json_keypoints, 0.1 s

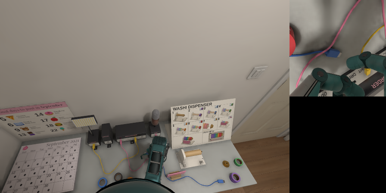R 421 -97 41, 41 34 -85, 66 54 53, 36, tips 0 29 107, 21 12 137, -21 12 136. Base. Camera 108 -15 913, 67 -12 -74, -18 -98 0
{"arm": {"points": [372.6, -137.1, 143.3, 403.1, -111.8, 26.7, 439.6, -81.8, 56.0], "thumb": [0.0, 29.4, 106.7], "index": [21.0, 12.1, 136.5], "middle": [-21.5, 12.4, 136.2]}, "base": [0.0, 0.0, 0.000]}

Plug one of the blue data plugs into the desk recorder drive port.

{"arm": {"points": [377.7, -132.8, 132.9, 403.5, -110.7, 14.5, 441.1, -80.0, 41.4], "thumb": [0.0, 29.7, 106.3], "index": [21.3, 12.0, 136.4], "middle": [-21.5, 12.9, 136.5]}}
